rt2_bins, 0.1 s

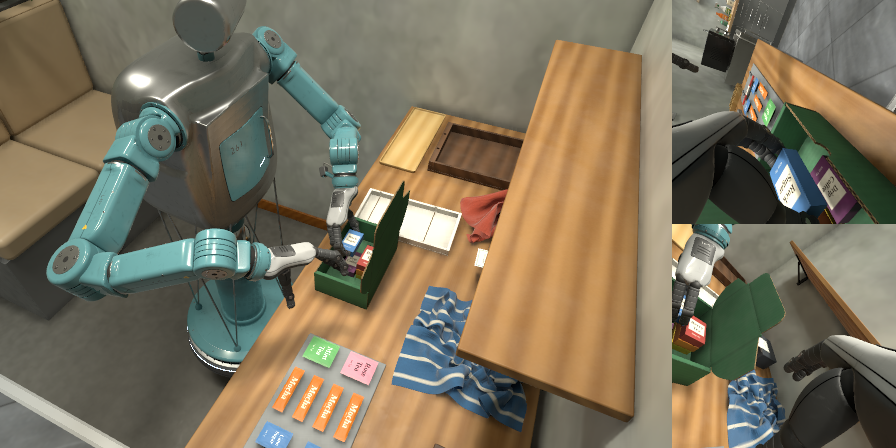R 506 -336 235, 39 12 -91, 54 77 33, 96, tips 15 -12 123, 21 106 124, 4 106 125. L 468 -78 91, 41 0 -91, 0 100 0, 65, tips 15 -7 125, 21 -86 125, 4 -87 125. Base. Camera 775 -828 965, -29 64 -71, 91 42 0

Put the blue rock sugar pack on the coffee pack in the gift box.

0 128 128 128 128 128 128 0 128 128 128 128 128 128 128 128 128 129 127 119 128 128 128 121 128 128 128 128 128 128 128 128 128 128 128 128
